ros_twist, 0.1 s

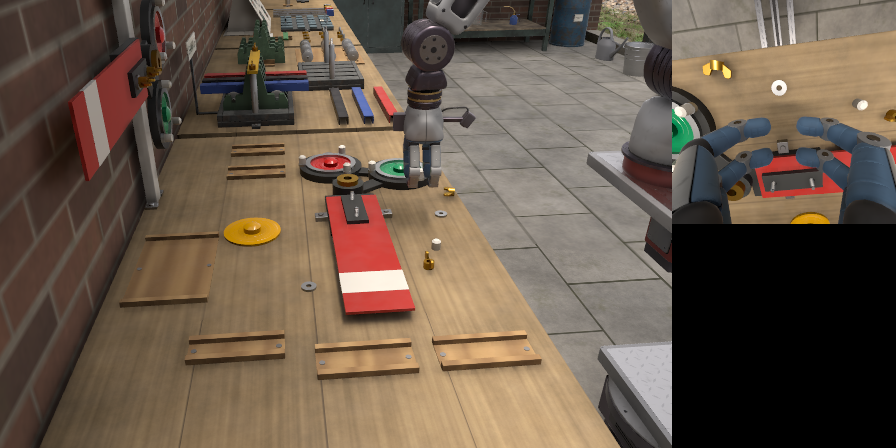R 779 17 72, -1 -1 -100, 9 100 -1, 25, tips 18 -20 130, 18 20 130, -18 20 130, -18 -20 131. Base. Camera 1018 1017 522, -7 -88 -47, -100 9 -1

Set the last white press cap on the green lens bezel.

twist: {linear: {x: 0.023, y: 0.222, z: -0.026}, angular: {x: 0.01, y: 0.00, z: -0.15}}
gripper: {position: 0.024}
thumb: {thumb_x: 0.000, thumb_y: 0.000, thumb_z: 0.000}
index: {index_x: 0.000, index_y: 0.000, index_z: 0.000}
middle: {middle_x: 0.000, middle_y: 0.000, middle_z: 0.000}
ring: {ring_x: 0.000, ring_y: 0.000, ring_z: 0.000}
cmd_vel: {linear: {x: 0.000, y: 0.000}, angular: {z: 0.00}}
